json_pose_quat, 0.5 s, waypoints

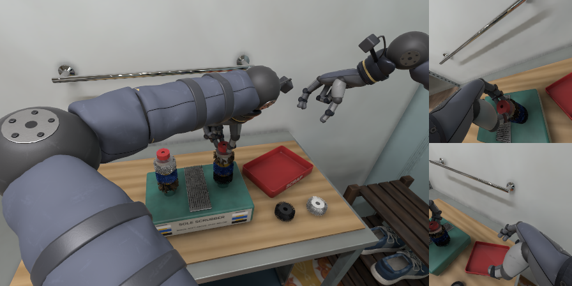R 576 -146 280, -5 43 -90, 99 11 0, 65, tips 15 7 124, 24 87 126, 6 87 125, -10 40 67, -21 39 60. L 568 109 224, 1 -1 -100, -94 -35 0, 23, tips 14 -27 124, 24 -65 125, 6 -65 124, -10 -41 56, -22 -42 51. Base. Camera 131 268 576, 77 -23 -60, -29 -96 0
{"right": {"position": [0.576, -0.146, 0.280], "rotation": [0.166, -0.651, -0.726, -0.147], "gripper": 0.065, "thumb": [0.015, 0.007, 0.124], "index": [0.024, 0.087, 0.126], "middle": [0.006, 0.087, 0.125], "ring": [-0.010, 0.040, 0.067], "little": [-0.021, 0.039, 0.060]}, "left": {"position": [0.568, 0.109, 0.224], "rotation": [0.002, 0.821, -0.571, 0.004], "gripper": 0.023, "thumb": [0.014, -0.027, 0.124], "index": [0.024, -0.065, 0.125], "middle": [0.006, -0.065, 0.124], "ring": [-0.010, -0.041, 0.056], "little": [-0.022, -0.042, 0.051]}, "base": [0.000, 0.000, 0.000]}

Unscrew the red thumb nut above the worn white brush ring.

{"right": {"position": [0.577, -0.146, 0.279]}, "left": {"position": [0.568, 0.109, 0.223], "rotation": [-0.003, 0.864, -0.504, 0.001], "gripper": 0.008, "thumb": [0.020, -0.060, 0.110], "index": [0.022, -0.050, 0.120], "middle": [0.005, -0.052, 0.119], "ring": [-0.010, -0.043, 0.056]}}
